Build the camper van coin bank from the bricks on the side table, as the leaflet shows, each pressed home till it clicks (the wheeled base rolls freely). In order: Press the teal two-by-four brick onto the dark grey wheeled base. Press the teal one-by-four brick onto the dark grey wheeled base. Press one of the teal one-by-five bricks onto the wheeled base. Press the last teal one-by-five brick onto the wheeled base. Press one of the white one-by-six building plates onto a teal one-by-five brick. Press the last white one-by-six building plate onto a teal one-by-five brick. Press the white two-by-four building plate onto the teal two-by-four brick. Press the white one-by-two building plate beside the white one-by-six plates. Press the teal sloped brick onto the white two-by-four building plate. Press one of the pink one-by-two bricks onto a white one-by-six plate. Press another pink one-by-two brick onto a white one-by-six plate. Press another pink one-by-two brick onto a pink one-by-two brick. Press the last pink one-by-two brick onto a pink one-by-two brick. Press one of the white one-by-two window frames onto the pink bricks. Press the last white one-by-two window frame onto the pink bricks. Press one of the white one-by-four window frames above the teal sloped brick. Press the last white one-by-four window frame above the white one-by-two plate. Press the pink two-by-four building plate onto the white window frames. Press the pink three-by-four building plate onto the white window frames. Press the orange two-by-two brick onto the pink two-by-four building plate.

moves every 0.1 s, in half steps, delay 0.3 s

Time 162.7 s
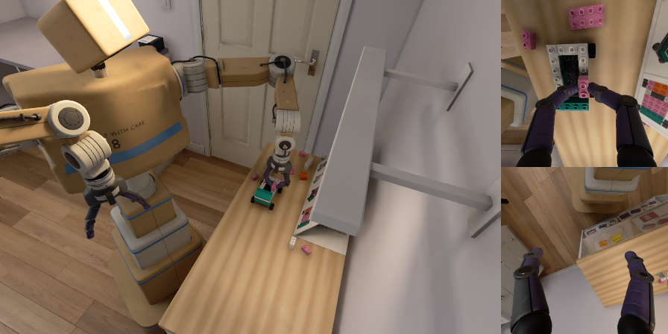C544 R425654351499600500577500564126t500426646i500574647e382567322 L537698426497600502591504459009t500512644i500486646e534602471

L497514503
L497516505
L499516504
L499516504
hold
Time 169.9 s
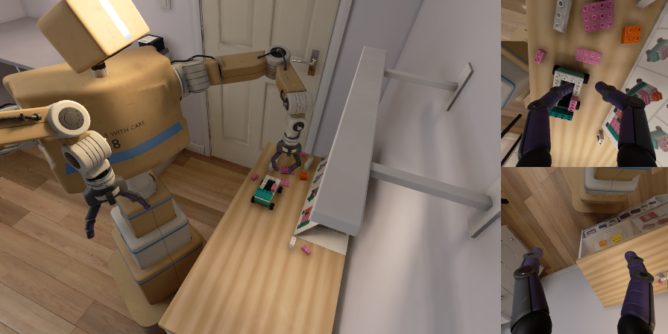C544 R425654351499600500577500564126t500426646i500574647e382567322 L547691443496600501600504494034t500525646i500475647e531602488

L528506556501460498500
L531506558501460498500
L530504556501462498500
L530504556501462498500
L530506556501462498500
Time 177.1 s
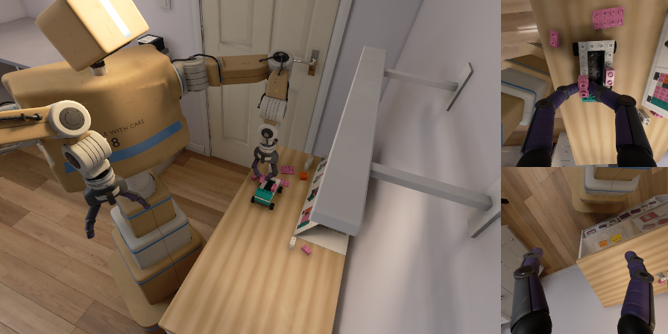C544 R425654351499600500577500564126t500426646i500574647e383566322 L526692431500600500591500458009t500512645i500486646e533602479

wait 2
L498512501501498502500
L501526502501498504500t500475486i500538476
L501528502t500474485i500540474
L500522500
L498514501500500500500
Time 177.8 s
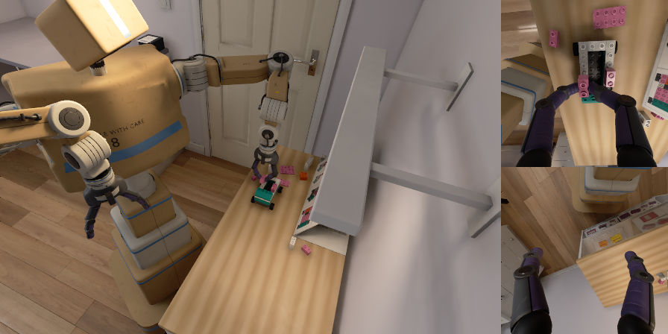C544 R425654351499600500577500564126t500426646i500574647e383566322 L526694431499600501591501459009t500512645i500486646e533603479

L496510501
L496508501
L498510501
L498512501
L498512501
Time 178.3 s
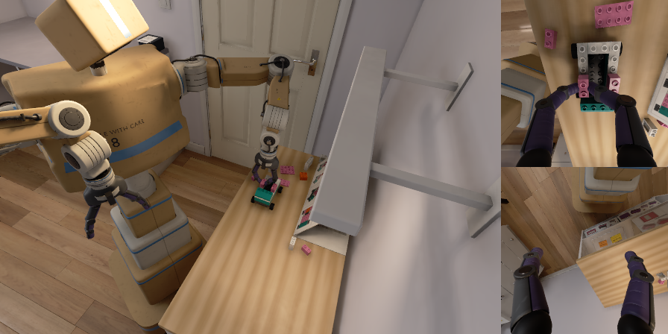C544 R425654351499600500577500564126t500426646i500574647e383566322 L526699431498600501591503459009t500512645i500486646e533605478

hold
L497508503
hold
L497506503
L499500502
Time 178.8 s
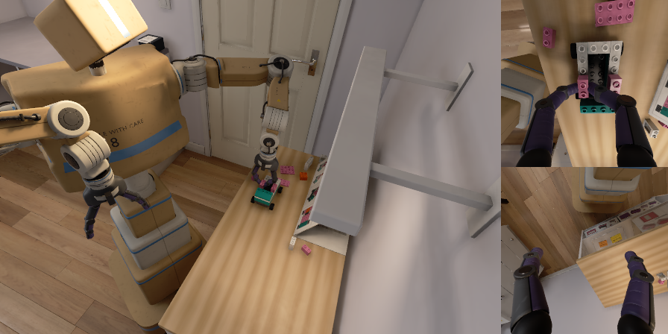C544 R425654351500600500577500564126t500426646i500574647e383566322 L526700431498600501591502459009t500511644i500486646e533606477

L499494502
L499494502
hold
hold
hold
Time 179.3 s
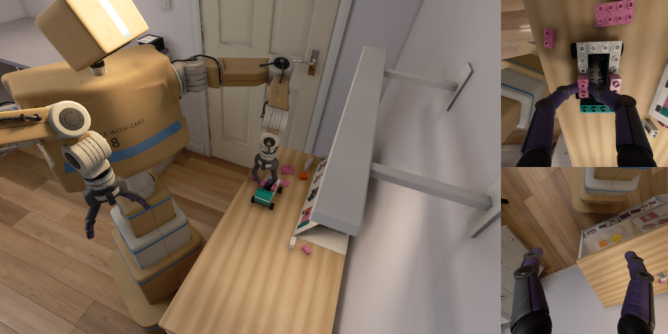C544 R425654351499600500577500564126t500426646i500574647e383567322 L526700431497600501591503459009t500511645i500486646e533606477

Lt500486494i500522490
Lt500499500i500501500
Lt500502500i500498500
Lt500504500i500496500
Lt500507500i500494500
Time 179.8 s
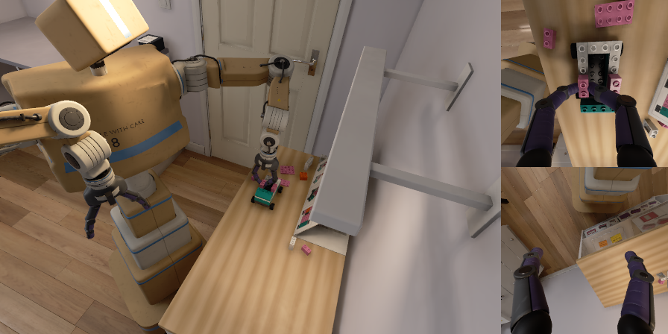C544 R425654351499600500577500564126t500426646i500574647e383566322 L526700431498600501591503459010t500512645i500486646e533606477

Lt500508500i500494500
Li500496500
Li500499500
L496492501
L496482501
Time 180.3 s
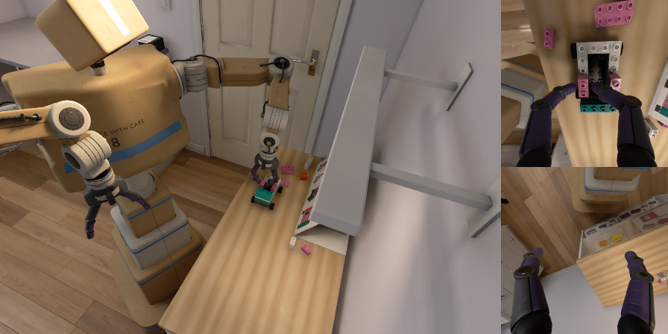C544 R425654351499600500577500564126t500426646i500574647e383566322 L526700431498600501591503459025t500520646i500479647e533606477

L496468499t500500501
L495452495e497474497
L485454485502496499500e503468482
L475470470502492499500e506474463
L459488451500486500500e506484440
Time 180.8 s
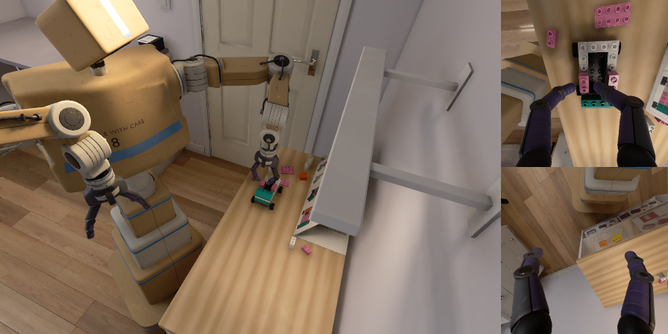C544 R425654351499600500577500564126t500426646i500574647e383566322 L526695431498600501591502459027t500522646i500479646e533605478

L446498434499480498500
L442502429499478498500
L444504435499478498500
L457506450498480499500
L470504469498486499500
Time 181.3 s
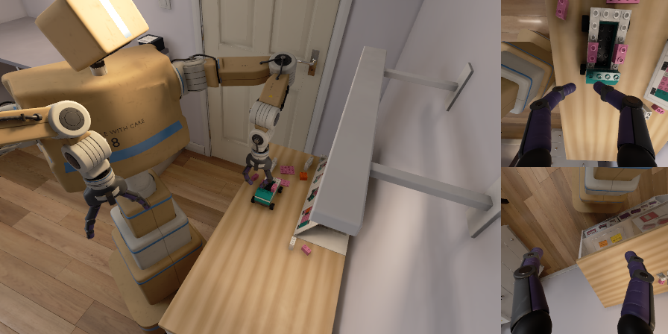C544 R425654351499600500577501564126t500426646i500574647e383566322 L517691419499600501595501470027t500522646i500479646e534599466

L483502484
hold
hold
L498498501
hold
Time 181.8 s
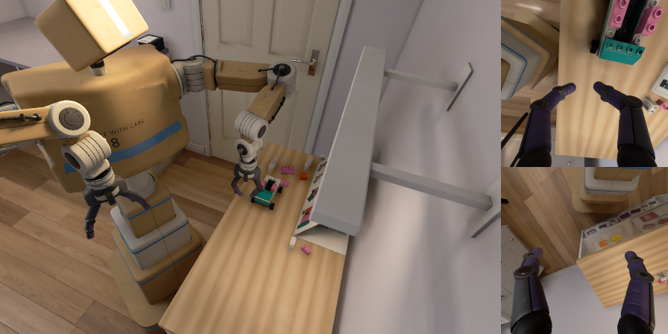C544 R425654351499600500577500564126t500426646i500574647e383566322 L509693409500600500598500482027t500522646i500479646e533600451

B502496494
B508487480
B515474463
B521463449
B523459443
B522463447
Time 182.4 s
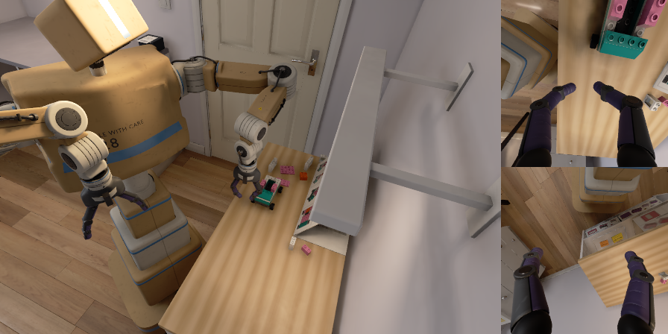C544 R423653349499600500578501562126t500426646i500574647e379566320 L508693405500600499598500480027t500522646i500479646e532600445

B517472460
B509485480
hold
hold
hold
